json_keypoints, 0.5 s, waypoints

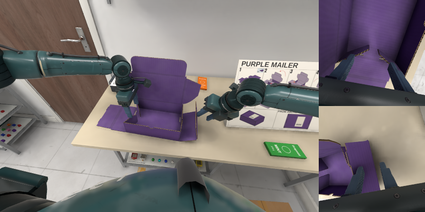R 474 -108 95, 28 35 -89, -2 -93 -37, 36. L 472 207 81, 1 -6 -100, -100 1 -1, 75. Base. Head 11 46. Camera 107 15 503, 68 13 -72, 19 -98 0
{"right": {"points": [440.7, -150.2, 202.0, 474.4, -81.9, 105.1, 473.5, -133.7, 84.3]}, "left": {"points": [471.5, 214.4, 200.5, 424.4, 207.5, 80.4, 519.8, 206.6, 81.0]}, "base": [0.0, 0.0, 0.000], "head": [0.187, 0.803]}

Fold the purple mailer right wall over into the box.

{"right": {"points": [430.1, -82.0, 199.0, 480.3, -0.9, 114.2, 479.5, -81.5, 81.3]}, "left": {"points": [470.2, 214.3, 190.4, 424.2, 206.0, 70.3, 518.2, 205.1, 71.1]}, "base": [0.2, -0.1, 0.000], "head": [0.186, 0.800]}
